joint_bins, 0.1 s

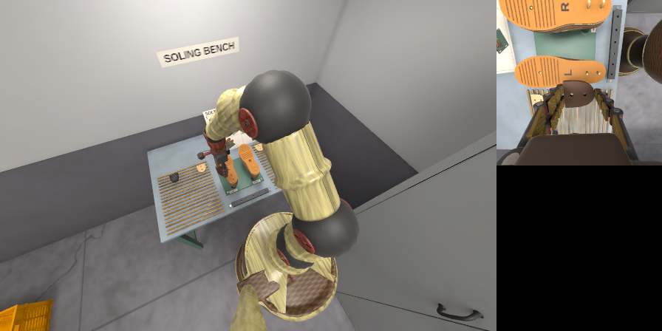R joints -12 3 36 103 1 37 99, 499 100 205, 1 1 -100, -100 -3 -1, 62. Torso joints 287. Base. Camera 39 164 956, 48 -22 -85, -41 -91 0

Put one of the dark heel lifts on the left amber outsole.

132 125 130 133 128 124 124 111 128 128 128 128
